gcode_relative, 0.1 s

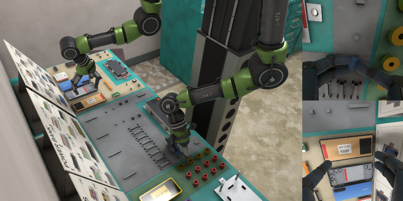R 415 -329 893, 15 0 -99, 99 1 15, 84, tips 0 -51 146, 12 51 146, -12 51 147. L 239 165 809, 0 0 -100, 0 100 0, 11, tips 0 14 129, 12 -14 131, -12 -14 131. Base. Camera 695 623 1670, -42 -61 -67, -83 56 2

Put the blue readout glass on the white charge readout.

T1 G91 G1 X0.0 Y0.0 Z0.0 A0.0 B0.0 C0.0 S84.3
T2 G91 G1 X0.1 Y0.1 Z0.3 A0.0 B0.0 C0.0 S7.9
T2 M100 (thumb) 0.0 -0.3 -1.7
